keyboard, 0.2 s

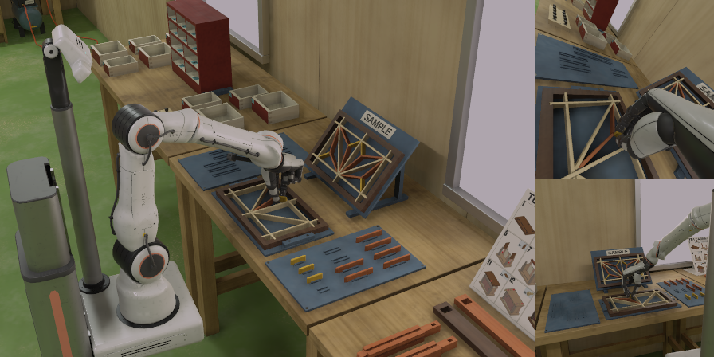R 4 1197 1904, 3 100 8, 32 -8 94, 0, tips 21 56 176, 34 77 178, 9 78 177, -14 60 79, -31 59 72. Base. Camera 1233, -1 51 86, 100 2 0

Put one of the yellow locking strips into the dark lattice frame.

> x1 thumb -1 -15 5 index 1 9 3 middle 0 8 3
